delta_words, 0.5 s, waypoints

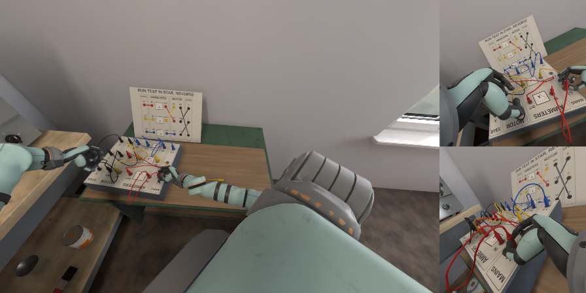R -248 598 329, -92 34 -20, -21 0 98, 1, tips 17 30 90, 16 48 91, 6 38 52. L -403 459 299, 38 93 1, 4 0 -100, 11, tips 14 -22 90, 14 -57 92, 6 -36 62. Base. Head -46 46. Camera 698, 4 75 66, 100 -5 0

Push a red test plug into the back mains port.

R left 1 tipaway 0 close 1t501516491i503483488m500499501 L right 0 tipaway 0 open 1t500500500i500500500m500500500 B500500500 E500500
